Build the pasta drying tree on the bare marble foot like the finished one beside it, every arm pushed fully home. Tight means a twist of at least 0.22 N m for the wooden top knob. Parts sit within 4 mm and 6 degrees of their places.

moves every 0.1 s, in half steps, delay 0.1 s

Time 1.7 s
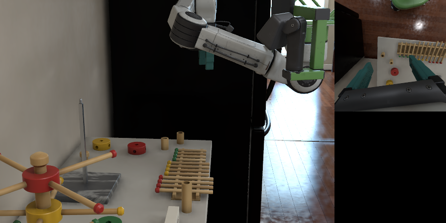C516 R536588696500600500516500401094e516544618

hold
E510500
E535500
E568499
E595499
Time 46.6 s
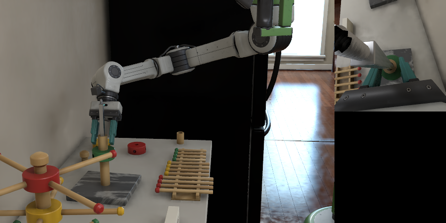C516 R449629601493580441401500511046e513581693

R505488540500500500540
R505486552500502500540
R503488558500506498540
R499498566500510498537
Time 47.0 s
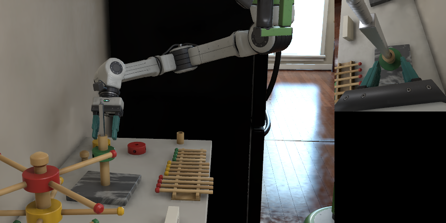C516 R449627610492580441401500513061e517580699

R493514578500516498500
R489528590500522498500
R486536604500528496500
R486536616500532496500
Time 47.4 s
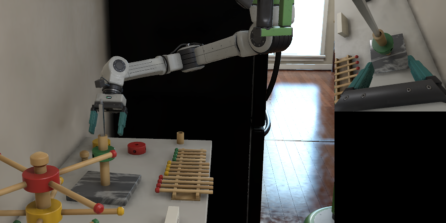C516 R448629624487580442403501523093e524582705

R486532622500532498500
R488530624500532500500
R488532624500532500500
R486534624500532500500
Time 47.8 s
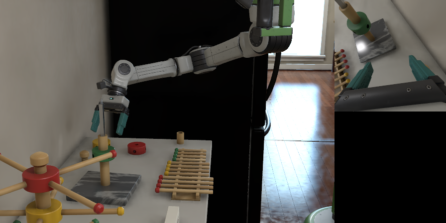C516 R445637653474580446412503548094e539586714

R486538622500532500500
R488538622500534502500
R488536622502536502500
R490532616504534502500
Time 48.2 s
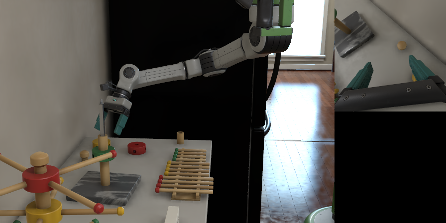C516 R442644676463580453424503565094e545589717

R492530606502532502500
R491528586502526502500
R491528564502518502500
R489524538502510502500
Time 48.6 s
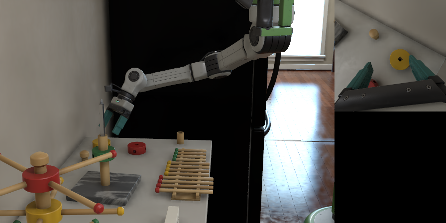C516 R440651699452580464441501581094e550591717

R492518518
R496508506
R498502502
hold
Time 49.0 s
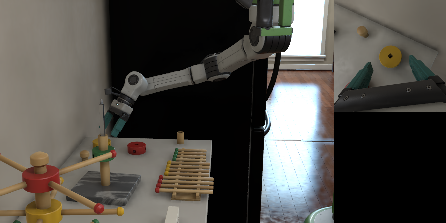C516 R439655704450580466445500583094e549593716

hold
hold
R500500500500502500500
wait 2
R498504498
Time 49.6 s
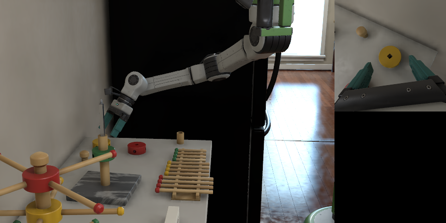C516 R439655704450580467445500584094e549593716

R492512494
R484524488
R478534484
R478538482
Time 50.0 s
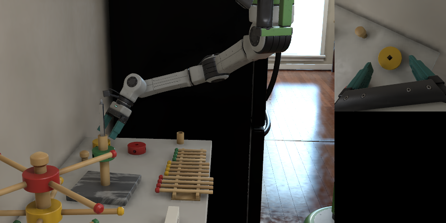C516 R437658703450580467445500584094e547594714

R478536484500500500460
R484526490500500500460
R490516494502500500460
hold
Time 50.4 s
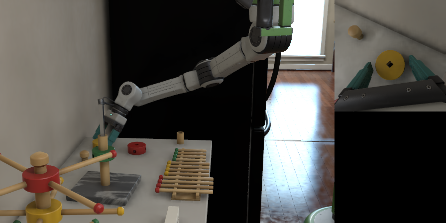C516 R432665700450580467445501584094e541597709

R498500498500500500460
R500500500500500500460
R500500500500500500460
R502500500500500500490
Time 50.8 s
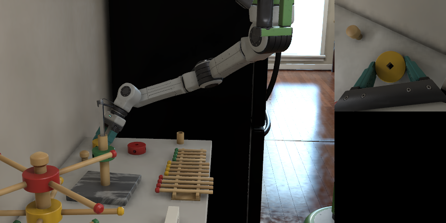C516 R432666699450580467445500584071e540597708

R502500500500500500490
R500500500500500500490
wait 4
R500492498
R502484496
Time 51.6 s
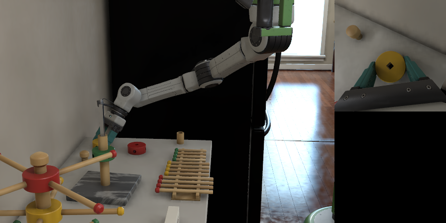C516 R432666699450580467445500584071e540597709

R502466486498498500500
R504452472498494498500
R507442450498492496500
R511434428496490496500
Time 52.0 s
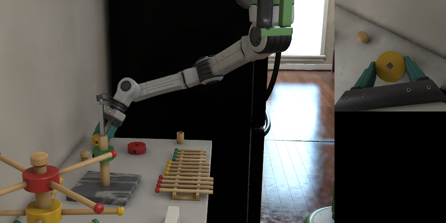C516 R432657693452580465443501582071e542593712

R515430408496486496500e498474514
R514426400496486494500
R514420398496488494500
R516416400496490496500
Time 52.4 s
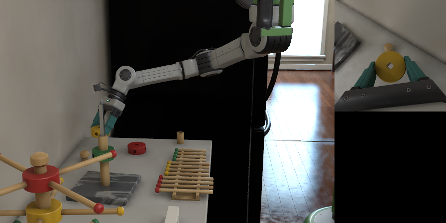C516 R435641673458581459436506576071e540585715

R516412402498492498500
R516410404498494498500
R517410406500494498500
R517412406500496500500
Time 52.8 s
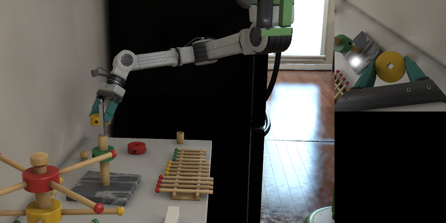C516 R439625655461581456433507574071e537577716

R519410406498498502500
R519408408498498504500
R519410408
R517412408500500504500
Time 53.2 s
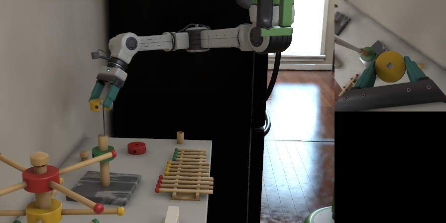C516 R443604633460580456431506572071e527561714

R517418410500500506500
R517428416502498506500
R513448422504498504500
R511466426504500504500
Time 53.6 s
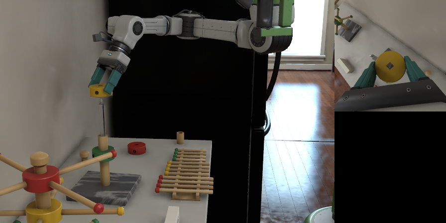C516 R446590616458580456431503572071e521551709

R509486434
R507500444502500502500
R505508462
R504506476
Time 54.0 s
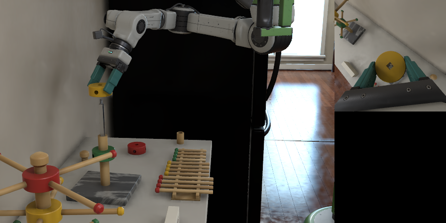C516 R447588603457580458431500572071e513544701

hold
R500500498
hold
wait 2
R500504500
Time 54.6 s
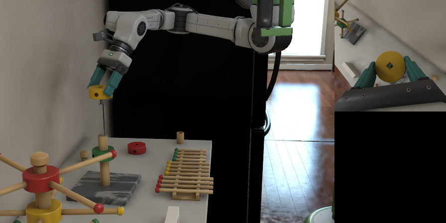C516 R448588601457580458431500572071e512544699

R500510500
R502518500
R502522500502498500500
R502524500
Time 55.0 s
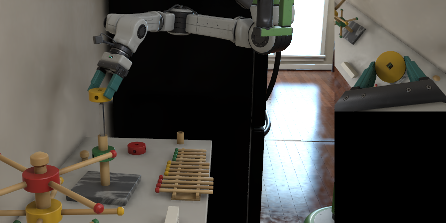C516 R448591601457580458431500572071e512545699

R500526498500500500500
R500532500
R500540500
R500556500
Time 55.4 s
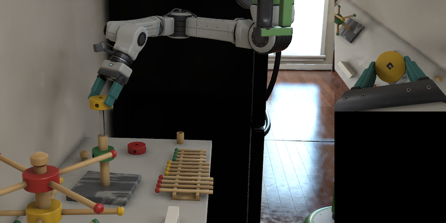C516 R448599601457580458430500572071e511550699

R500568500
R500572500
R500566500
R500552500
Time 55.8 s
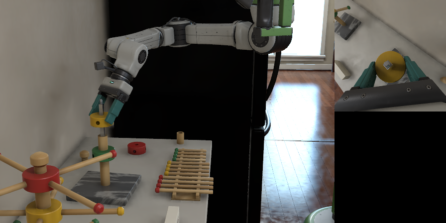C516 R448614601457580458430500572071e511558698

R500538500
R500522500
R500512502
hold
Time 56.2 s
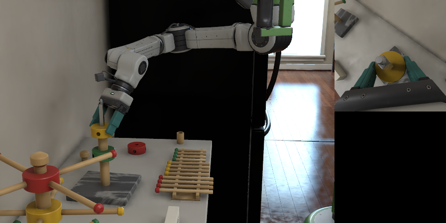C516 R448619601457580458430500572071e511562698

hold
R500502500
hold
hold
R500502500500500500517
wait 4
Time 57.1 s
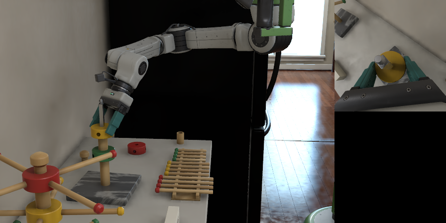C516 R448620601457580458430500572077e511562698

hold
hold
hold
R504498502
R510496508
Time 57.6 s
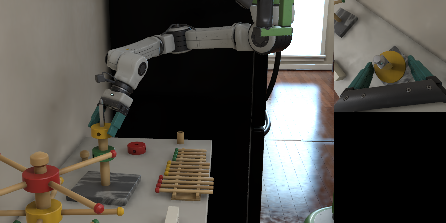C516 R448620601457580458430500572088e511562698

R518492518
R531488532
R541486541500500500464
R545486549
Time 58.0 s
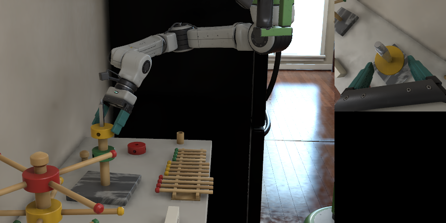C516 R453618606457580458430500572088e517560704

R545494557500498496500
R545508571500496494500
R547522585500496492500
R554534595500496492500
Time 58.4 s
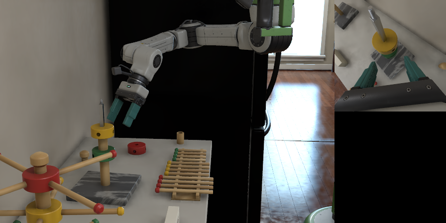C516 R461618617459581458430501571066e526560713

R558540603500496492500
R560538607500496492500
R562534609
R562532609500498498500
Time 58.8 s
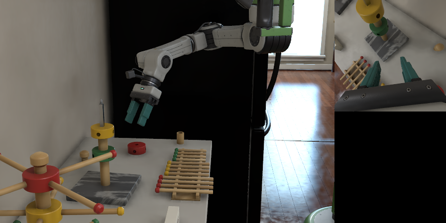C516 R473625639464583457428505569052e548563725

R562534609500498498500
R562534609
R562536607500498500500
R562536607500498502500
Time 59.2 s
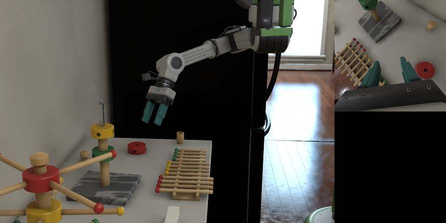C516 R488633665466583456427506568052e581569731

R562538607500500504500
R562538609e606536480
R562536607500502504500e598534474
R562534607500504506500
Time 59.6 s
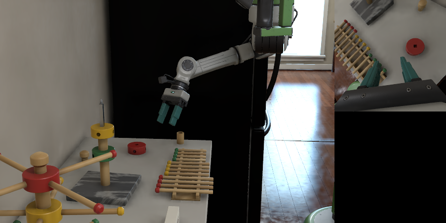C516 R501641688464582456427505568052e604576728

R562530601502506506500
R555530593502506506500
R545528577502506504500
R533530559500504504500
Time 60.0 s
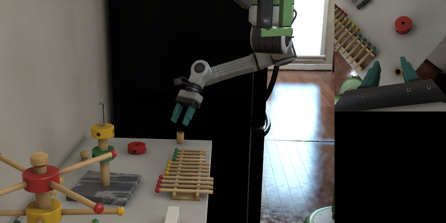C516 R513648709458580458430501571052e618581722

R519526538500502502500
R508520520
R502510508
hold
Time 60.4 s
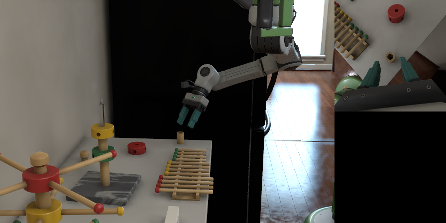C516 R517653716456580458431500572052e619584720

hold
hold
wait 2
R498506496
R494512492
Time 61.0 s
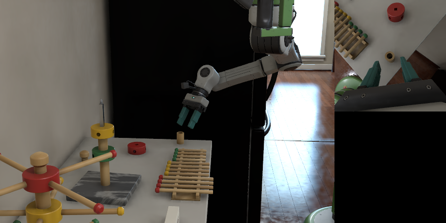C516 R517653716456580458431500572052e619584720

R486524486
R480534482
R480540478
R480536480500500500460
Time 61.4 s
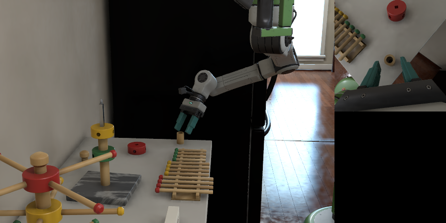C516 R513660712456580458431500572052e616588720

R486526486500502500460
R492516492502502500460
hold
R498500498500500500460
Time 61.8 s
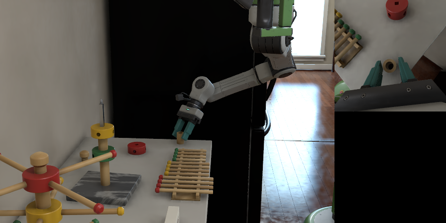C516 R511664710456580459432500573033e614590719

R500498500500500500467
hold
hold
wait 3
R500494498
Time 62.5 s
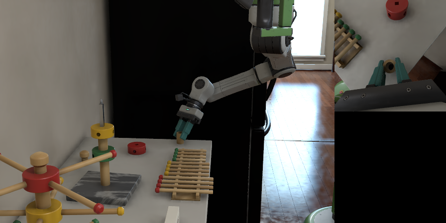C516 R511664710456580459432500573028e614590719

R498484496
R494470488500498500500
R486460476498496498500
R473454456498494496500
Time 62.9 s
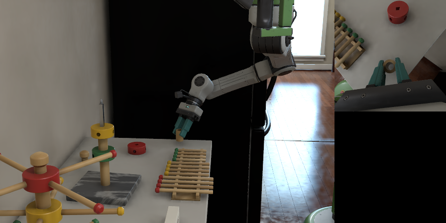C516 R509658707457580458431500572028e613587721

R463450439498494494500
R453446421498492494500
R445444409498492494500
R442440405500492494500e416462527
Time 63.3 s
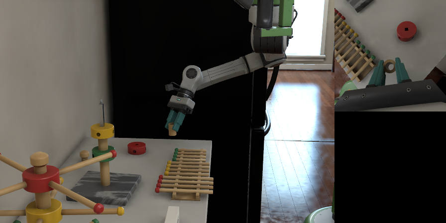C516 R500647692463581455427505568028e601579727

R442434405500494494500e410464521
R445430407500496496500e406456517
R445428407500498498500e402452512
R445428407500498498500
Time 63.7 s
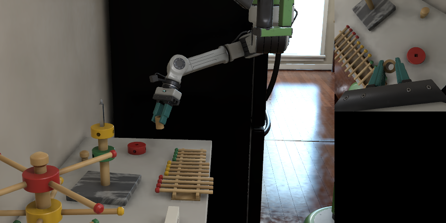C516 R488633672467583455425507566028e581570731

R444430405
R444430405
R446430405500502502500
R446430405500504502500
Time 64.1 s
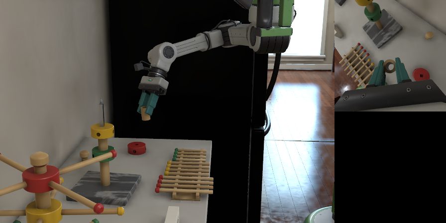C516 R477620654468583454425507566028e564561731

R444430405500504502500
R444430405500504504500
R446430405500504506500
R447428407500506508500
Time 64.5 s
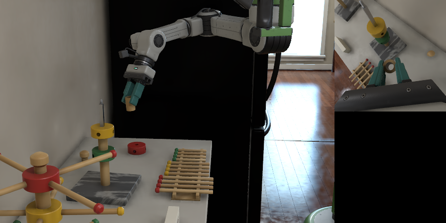C516 R464603631465583456427505568028e537546720

R447428407500508508500
R447432407500508508500
R451442409500506508500
R457460421500504506500
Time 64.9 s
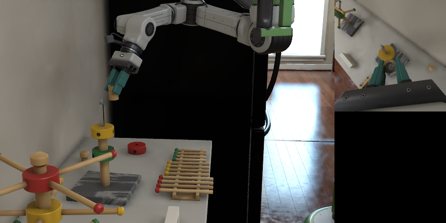C516 R453589611458581458430501572028e520535706

R465476437500504504500
R477488458
R488496478
R496500492
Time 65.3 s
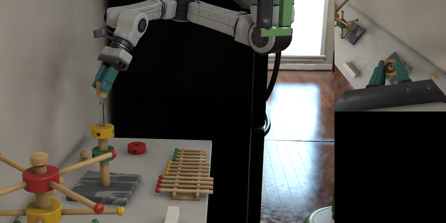C516 R447586601456580459431500573028e513532697

hold
R500498500
hold
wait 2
R502506500
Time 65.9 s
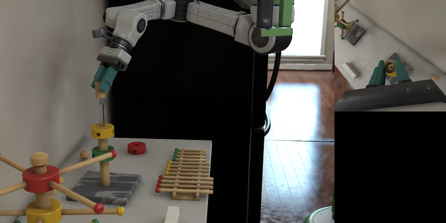C516 R447586601456580459431500573028e513532697

R502512500
R500520500
R500524500
R502526500
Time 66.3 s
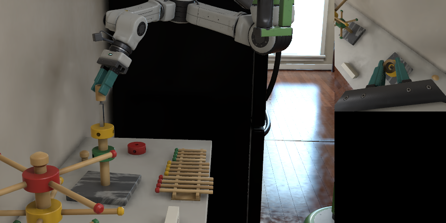C516 R447589601456580459431500573028e512533697

R502526500
R500534500
R500544500
R500554500
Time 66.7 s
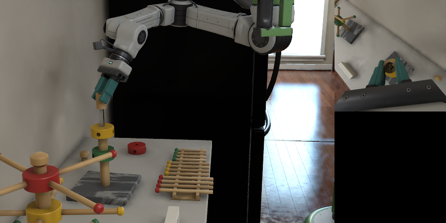C516 R447598601456580459431500573028e511538697

R502558500
R502552500
R500540500
R500524500
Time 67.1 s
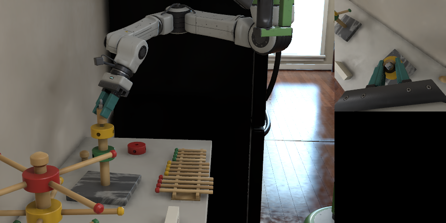C516 R447608601456580459431500573028e510544697

R500512500
R500504500
hold
hold
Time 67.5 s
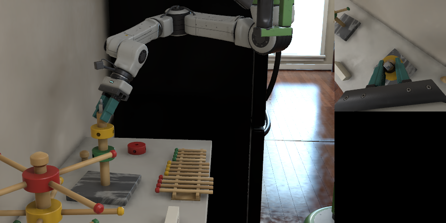C516 R447610601456580459431500573028e510545697

R500504502500500500518
hold
hold
hold
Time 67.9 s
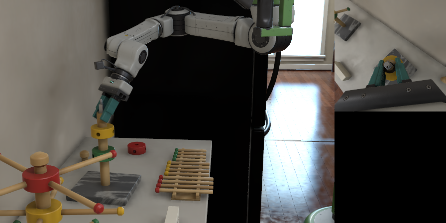C516 R447610601456580458431500573028e510545697

hold
hold
hold
hold
R504496502
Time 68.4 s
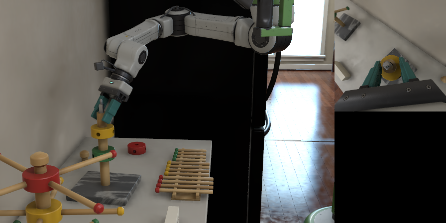C516 R447610601456580459431500573046e510545697

R510496508
R518492518500500500540
R528488528500500500540
R533488533500500500540
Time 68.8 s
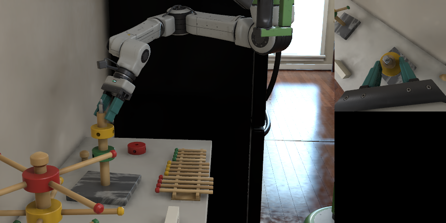C516 R451609604456580459432500573046e513544700

R531492540500500498540
R525504550500498498540
R519522560500496496534
R515544574500496494500
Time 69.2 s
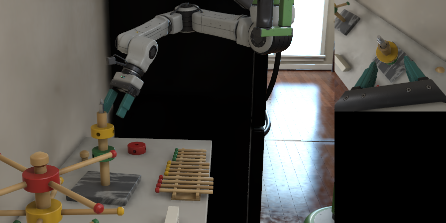C516 R456610615458581458431501572078e521544709

R515558588500496494500
R522562604500498496500
R528558612500498496500
R530556616
